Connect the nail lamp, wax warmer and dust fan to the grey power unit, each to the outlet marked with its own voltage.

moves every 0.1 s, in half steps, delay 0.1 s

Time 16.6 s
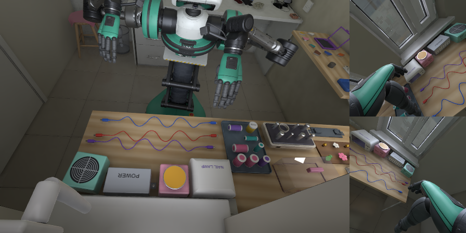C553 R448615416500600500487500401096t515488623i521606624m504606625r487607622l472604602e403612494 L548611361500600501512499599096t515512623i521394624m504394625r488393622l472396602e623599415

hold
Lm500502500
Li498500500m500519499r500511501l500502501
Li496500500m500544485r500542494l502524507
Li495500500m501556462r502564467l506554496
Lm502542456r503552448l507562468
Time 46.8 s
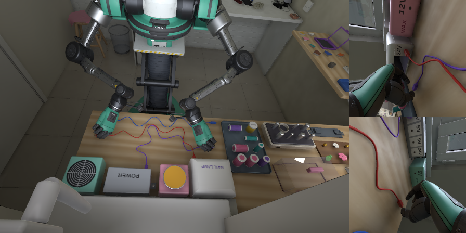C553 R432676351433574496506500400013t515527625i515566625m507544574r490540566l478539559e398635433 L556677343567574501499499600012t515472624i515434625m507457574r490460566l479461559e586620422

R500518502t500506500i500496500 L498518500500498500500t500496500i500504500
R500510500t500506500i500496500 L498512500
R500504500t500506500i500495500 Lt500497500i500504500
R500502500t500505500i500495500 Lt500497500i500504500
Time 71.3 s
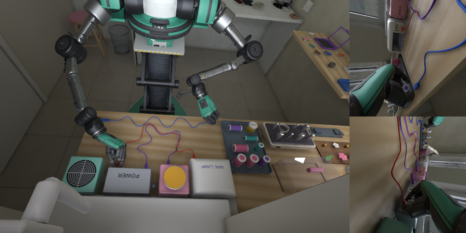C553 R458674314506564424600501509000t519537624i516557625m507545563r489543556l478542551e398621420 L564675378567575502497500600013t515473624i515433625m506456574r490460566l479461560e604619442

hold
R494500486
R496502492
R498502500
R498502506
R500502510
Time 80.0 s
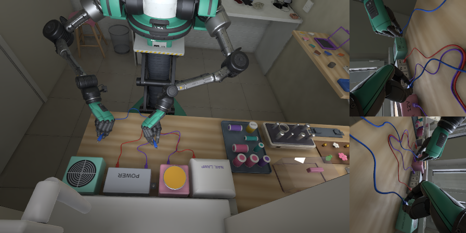C553 R438666341477575438594501467000t516537624i516557625m507545563r490543556l478541551e377619445 L492667337524575439594498535000t515462624i516442625m507455563r489457556l478458551e579618414

R499502462502464498500 L442504446502540502500
R499502468502464500500 L452504452502540502500
R501500476500466500500t502531485 L467502459500536502500
R502502486500472498500 L479500469500528502500
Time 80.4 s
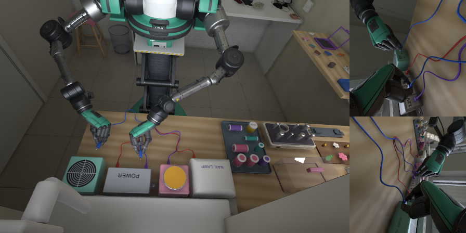C553 R438666333493576435600501491000t520537624i516557625m507545563r489543556l478541551e378616438 L480668327506576436600498507000t515462624i516442625m507455563r489457556l478458551e569611406

R502500492500480498500t500531485 L487500480500518502500e480476487
R502498496 L496498490500510502500e490486492
hold
hold
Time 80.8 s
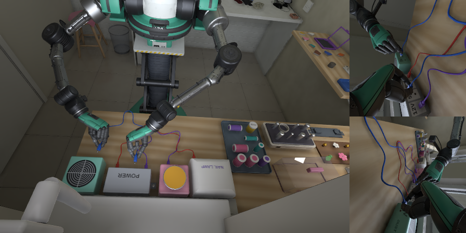C553 R439666332502576435600500503000t520537624i516557625m507545563r489543556l478541551e381617435 L477668323498576435600499495000t515462624i516442625m507455563r489457556l478458551e564605403

hold
Rt500531485i507469483
L500502500
L502508498
R500500500t499531485 L502516498
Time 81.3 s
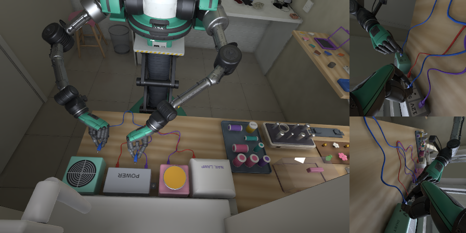C553 R439666332502576435600500503000t519537624i516557625m507545563r489543556l478541551e381617435 L478668323498576435600499495000t515462624i516442625m507455563r489457556l478458551e564606403

L504524496500502502500
L506528494
L506524490498502500500
L504518490498502500500
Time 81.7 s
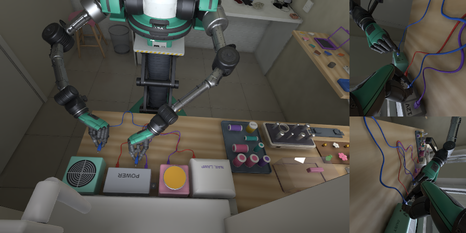C553 R439666332502576435600500503000t517537624i516557625m507545563r489543556l478541551e381617435 L478673322496576436600500494000t515462624i516442625m507455563r489457556l478458551e562608404

L502510490
L502504492
L500500492
L500498490
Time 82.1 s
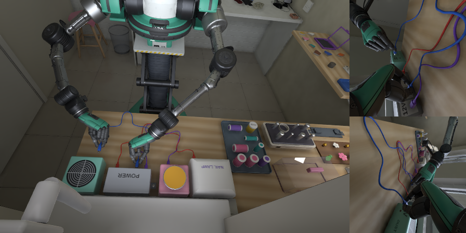C553 R439666332502576435600500503000t515537624i516558625m507545563r489543556l478541551e381617435 L479675320496576435600500494000t515462624i516442625m507455563r489457556l478458551e560611404

L500498490
L502498488
L500500490
L502500490
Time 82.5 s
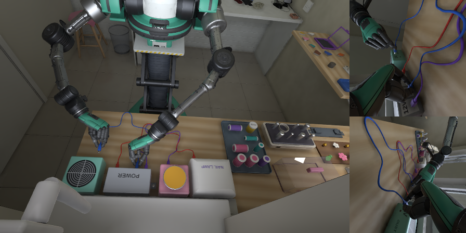C553 R439666332501576435600500503000t514537624i516557625m507545563r489543556l478541551e381617435 L479675318496576435600500493000t516462624i516442625m507455563r489457556l478458551e558611404

hold
L502500494500500500500
hold
hold
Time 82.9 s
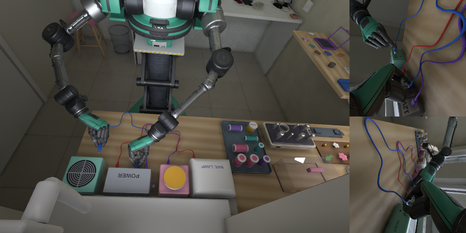C553 R439666332501576435600500503000t513538624i516557625m507545563r489543556l478541551e381617435 L479675317496576435600500493000t516462624i516442625m507455563r489457556l478458551e557612404

R498508498498498500500t506529486i506470484
R496516496t506526488i506472486
R496524494498496500500t505524490i505474488
R496526494496496500500t505523490i505475488
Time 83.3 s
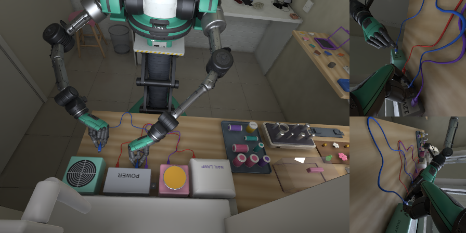C553 R438668331502575434600501504000t514537624i516557625m507545563r489543556l478541551e381618435 L479675317495576435600500493000t516462624i516442625m507455563r489457556l478458551e557612404

R496526492t504522491i504477489
R496520490498498500500
R498512490t504521492i504478490
R500506492
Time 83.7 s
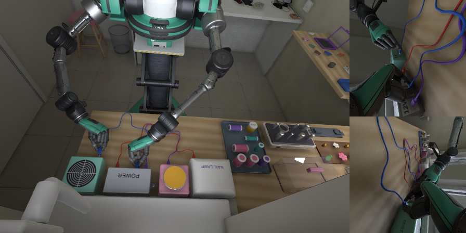C553 R437673330504574433600501506000t514537624i518557625m507545563r489543556l478541551e383621435 L479675317495576435600500493000t516462624i516442625m507455563r489457556l478458551e557612404

R500502494
Rt505521492i504479491
Ri504480491
hold
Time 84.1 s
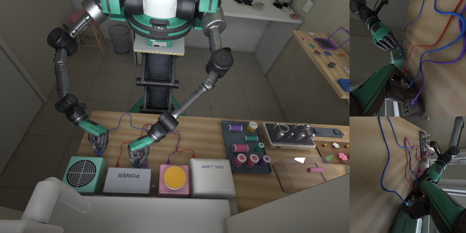C553 R437674329504574433600501506000t514536624i516557625m507545563r489543556l478541551e384622434 L479675317495576435600500493000t516462624i516442625m507455563r489457556l478458551e557612404

hold
L502500492
L502500490
L504502486
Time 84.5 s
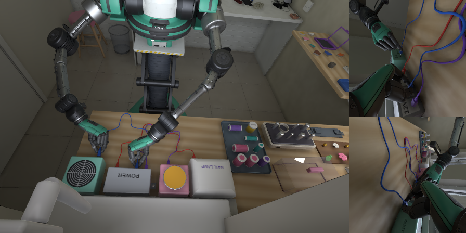C553 R437674329504574433600501506000t515536624i516557625m507545563r489543556l478541551e384622434 L479675317495576435600500493000t517462624i516442625m507455563r489457556l478458551e557612404

L505502484
L505502482t501470485i506531484
L507500482
L507500482
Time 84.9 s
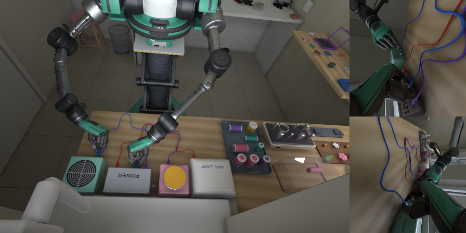C553 R437674329504574433600501506000t515536624i516557625m507545563r489543556l478541551e384622434 L478675316495576436600500493000t519462624i516442625m507455563r489457556l478458551e555612404

hold
hold
L504502494
L502502500
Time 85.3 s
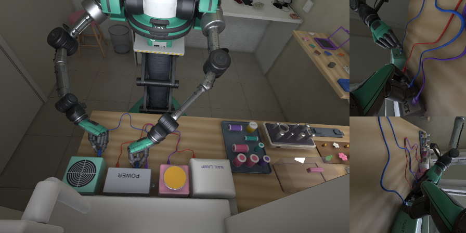C553 R437674329504574433600501506000t515536624i516557625m507545563r489543556l478541551e384622434 L478675315495576436600500493000t518462624i516442625m507455563r489457556l478458551e555613404

L500500504
L500500508
hold
hold
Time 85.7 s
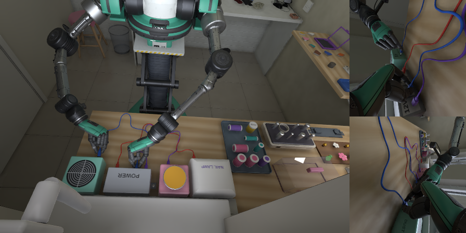C553 R437674328504574433600501506000t515536624i516557625m507545563r489543556l478541551e384622434 L479675316496576435600500493000t516462624i516441625m507455563r489457556l478458551e556612404

hold
R498496498
R498496496
R500496494
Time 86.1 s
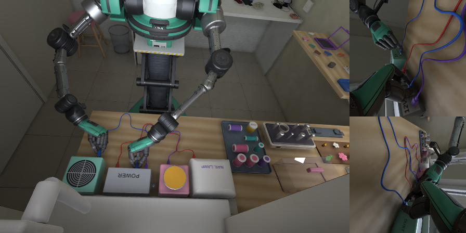C553 R437674328504574433600501506000t515536624i516557625m507545563r489543556l478541551e384622434 L479675316496576435600500493000t516462624i516441625m507455563r489457556l478458551e557612404

R502498492
R500498492 Lt502471486i506532483
R500500494
R500498494
